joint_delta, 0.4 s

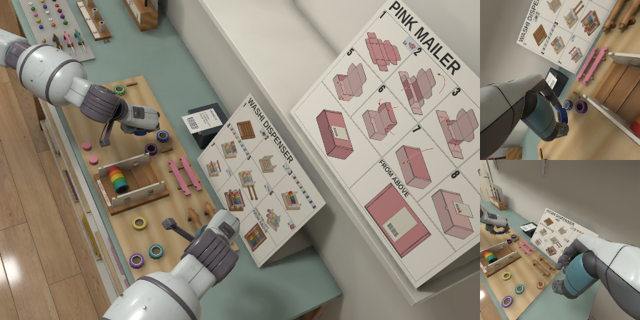R joints 110 68 -86 95 105 -53 4, 755 -346 295, -12 29 -95, 92 40 0, 26, tips 21 35 153, 30 81 155, 6 81 155. L joints 84 38 -74 102 24 -81 41, 796 161 108, 11 41 -90, -97 23 -1, 20, tips 21 -29 153, 23 -83 155, 9 -56 79. Torso joints 477. Base. Camera 403 -839 1388, 39 48 -79, 88 -45 16

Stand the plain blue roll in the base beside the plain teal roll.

R501500500501499499501501t500500500i500500500m500500500 L421503599585599543672485t501485497i502514496m500500500 T499 B500500500
